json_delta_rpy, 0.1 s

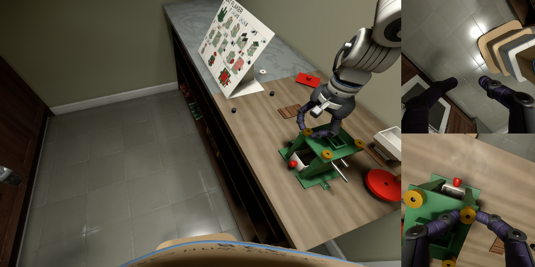R 365 -354 159, 0 0 -100, 88 47 0, 19, tips 0 -19 146, 0 17 146. L 270 334 256, 0 0 -100, -41 -91 0, 30, tips 0 24 146, 0 -23 146. Base. Camera 89 -9 572, 59 -7 -80, -13 -99 0

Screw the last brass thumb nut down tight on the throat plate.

{"right": {"position": {"x": -0.1, "y": 0.4, "z": -0.2}, "rotation": {"roll": 0.0, "pitch": 0.0, "yaw": -12.0}, "grip": 0.03, "thumb": {"thumb_x": 0.0, "thumb_y": 2.0, "thumb_z": -1.0}, "index": {"index_x": 0.0, "index_y": -1.7, "index_z": -1.2}}}
